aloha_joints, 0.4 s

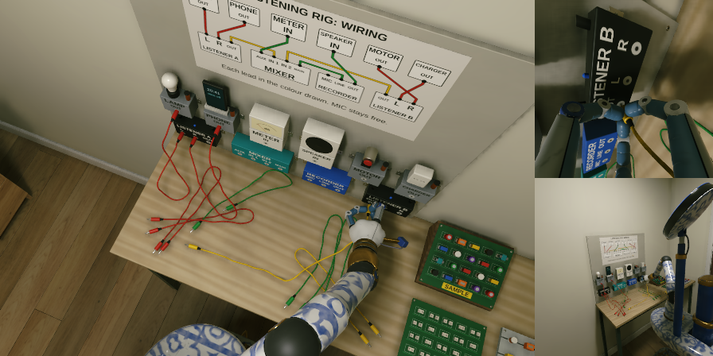R joints 39 35 9 105 112 31 59, 671 -222 114, 87 8 -48, -48 28 -83, 7, tips 0 -8 129, 11 4 131, -12 6 131. Torso joints 461. Base. Camera 199 -93 1282, 35 13 -93, 38 -92 1
[0.677, 0.614, 0.159, 1.825, 1.959, 0.540, 1.023, 0.05, 0.000, -0.008, 0.129, 0.011, 0.004, 0.131, -0.012, 0.006, 0.131, 0.461, 0.000, 0.000, 0.000]

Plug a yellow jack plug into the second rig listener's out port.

[0.675, 0.631, 0.160, 1.809, 1.960, 0.543, 1.024, 0.00, 0.000, -0.007, 0.129, -0.002, 0.002, 0.123, 0.000, 0.002, 0.123, 0.461, 0.000, 0.000, 0.000]
